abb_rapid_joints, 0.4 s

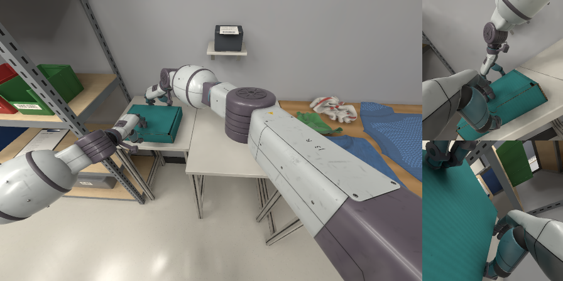R joints 106 -10 -91 31 100 -35 -60, 970 289 59, 45 1 -89, 12 99 7, 76, tips 21 10 153, 30 106 155, 6 106 155. L joints 47 63 -36 121 9 -48 62, 725 320 74, 46 -1 -89, -89 4 -46, 47, tips 22 -25 153, 30 -92 155, 6 -93 154. Torso joints 432. Base. Head 0 48. Camera 216 0 584, 67 0 -74, 0 -100 0
T_ROB_R: MoveAbsJ [105.6,-10.1,-90.9,30.8,100.1,-34.7,-59.9], vmax, fine, tool0;
T_ROB_R: g_MoveTo 76.1;
T_ROB_R: Set_thumb [21.0,9.6,153.2];
T_ROB_R: Set_index [29.7,106.4,154.7];
T_ROB_R: Set_middle [5.8,105.9,154.5];
T_ROB_L: MoveAbsJ [47.4,63.3,-36.1,121.1,8.5,-48.4,61.7], vmax, fine, tool0;
T_ROB_L: g_MoveTo 47.4;
T_ROB_L: Set_thumb [21.7,-24.5,153.5];
T_ROB_L: Set_index [29.8,-91.8,154.6];
T_ROB_L: Set_middle [6.2,-92.8,154.2];
Set_torso [432.4];
Set_base [0.0,0.0,0.0];
Set_head [0.0,48.1];

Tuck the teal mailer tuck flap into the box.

T_ROB_R: MoveAbsJ [105.7,-10.2,-90.9,30.5,100.0,-34.8,-60.1], vmax, fine, tool0;
T_ROB_R: g_MoveTo 75.8;
T_ROB_R: Set_thumb [20.8,9.7,153.2];
T_ROB_R: Set_index [30.4,106.5,154.6];
T_ROB_R: Set_middle [5.8,106.0,154.5];
T_ROB_L: MoveAbsJ [47.8,63.5,-37.2,120.7,8.0,-48.0,62.5], vmax, fine, tool0;
T_ROB_L: g_MoveTo 46.8;
T_ROB_L: Set_thumb [21.7,-24.9,153.5];
T_ROB_L: Set_index [29.7,-91.3,154.5];
T_ROB_L: Set_middle [6.0,-91.1,154.6];
